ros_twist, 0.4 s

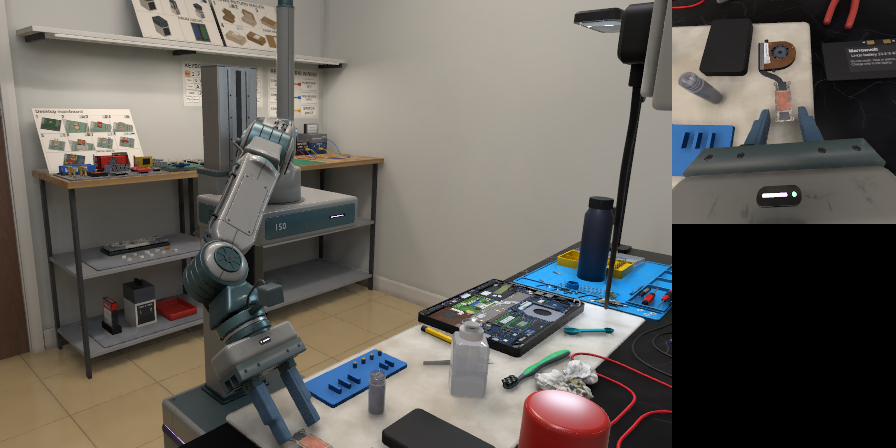R 717 -479 20, 69 7 -72, 10 -99 1, 40. Base. Camera 1150 -848 409, -69 69 -23, 70 71 2

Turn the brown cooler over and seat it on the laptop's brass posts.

twist: {linear: {x: 0.000, y: 0.000, z: -0.004}, angular: {x: 0.00, y: 0.00, z: 0.00}}
gripper: {position: 0.040}
cmd_vel: {linear: {x: 0.000, y: 0.000}, angular: {z: 0.000}}
